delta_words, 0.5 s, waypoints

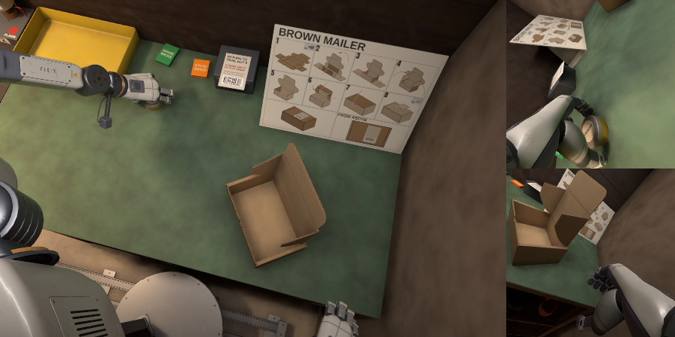R 162 868 -58, 8 98 15, 48 -17 86, 60, tips 15 9 124, 21 84 125, 4 84 125, -13 85 122, -28 87 109. L -291 970 554, -3 95 31, -100 0 -9, 77, tips 15 -1 124, 23 -92 126, 7 -93 125, -10 -40 66, -21 -39 59. Base. Camera 1871, 1 94 33, 100 -1 0

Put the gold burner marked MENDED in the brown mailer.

R right 0 tipaway 0 open 1t500500500i500500500m500501500r500500499 L right 0 tipaway 0 close 16t500491500i500507500m500509500r500500500l500500500 B500500501
